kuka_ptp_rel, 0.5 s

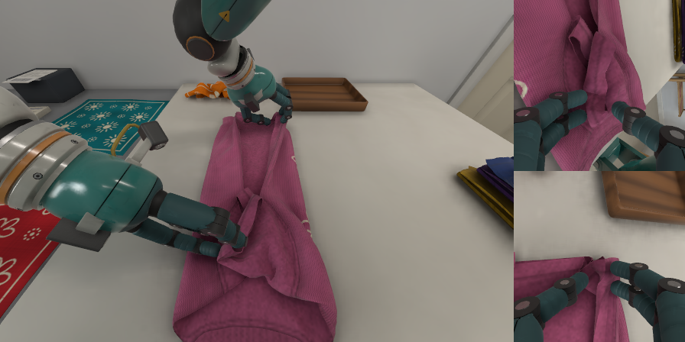R joints 101 3 -122 53 -96 69 -13, 585 -40 830, 44 -46 -77, -10 -88 46, 22, tips 0 -20 145, 12 19 146, -12 19 146. L joints 85 60 -114 128 -136 10 3, 284 40 843, 0 -71 -71, -29 -68 68, 25, tips 0 21 145, 12 -21 146, -12 -21 147. Torso joints 488. Base. Head 0 45. Camera 189 0 1048, 71 0 -71, 0 -100 0

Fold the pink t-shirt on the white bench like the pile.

R: PTP_REL {A1 -0.26, A2 4.89, A3 4.46, A4 2.72, A5 2.73, A6 -5.34, A7 -3.55}
R: GRIP(24.4)
L: PTP_REL {A1 5.70, A2 -2.02, A3 -2.26, A4 1.96, A5 4.61, A6 7.56, A7 1.44}
L: GRIP(25.7)
